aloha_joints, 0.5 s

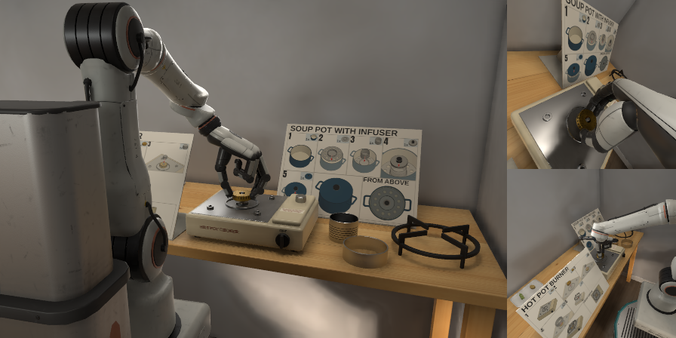R joints -4 -9 122 -61 75 73, 496 -94 112, 0 0 -100, 30 -96 -1, 47, tips 23 36 176, 34 106 178, 9 101 178, -14 61 79, -31 59 72. Torso joints 352. Base. Camera -534 -368 451, 94 22 -25, 22 -97 0
[-0.068, -0.153, 2.125, -1.073, 1.317, 1.271, 0.34, 0.023, 0.036, 0.176, 0.034, 0.106, 0.178, 0.009, 0.101, 0.178, -0.014, 0.061, 0.079, -0.031, 0.059, 0.072, 0.352, 0.000, 0.000, 0.000]

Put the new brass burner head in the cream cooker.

[-0.068, -0.144, 2.141, -1.073, 1.293, 1.299, 0.24, 0.023, 0.053, 0.172, 0.033, 0.097, 0.177, 0.009, 0.091, 0.175, -0.014, 0.062, 0.079, -0.031, 0.059, 0.072, 0.352, 0.000, 0.000, 0.000]
